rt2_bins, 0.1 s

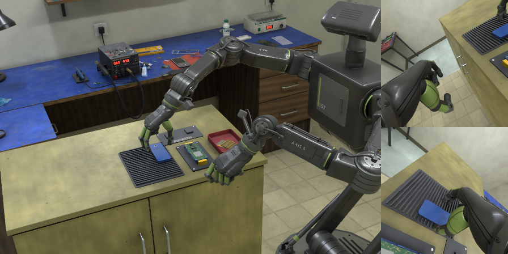R 686 -167 55, 0 0 -100, 100 -1 0, 63, tips 15 8 124, 24 86 125, 6 86 125, -10 40 66, -21 39 59. L 582 128 58, -1 -22 -98, -100 1 0, 29, tips 16 -16 107, 16 -77 108, 6 -44 74, -10 -40 66, -21 -39 59. Base. Camera 1102 1204 918, -32 -81 -49, -92 39 -5

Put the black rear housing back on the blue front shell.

0 128 128 128 128 128 128 89 128 128 128 128 128 128 128 128 128 128 128 128 128 128 128 128 128 128 128 128 128 177 128 128 128 128 128 128 128 128 128 128 128 128 128 128 128 128 128 128
